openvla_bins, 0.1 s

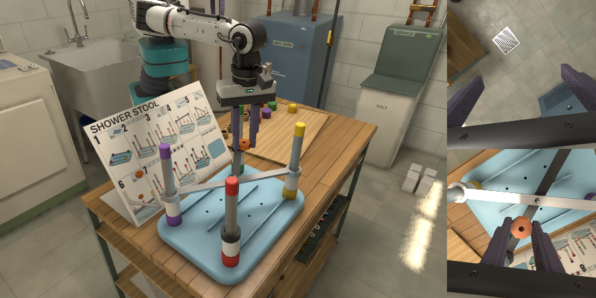R 53 -15 742, 1 83 56, -97 14 -19, 32. L -34 -744 1629, 1 83 55, -37 -51 78, 128. Base. Camera 618, 0 -83 -55

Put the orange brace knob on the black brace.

123 137 128 128 128 128 0 128 128 128 128 128 128 255 128 128 128
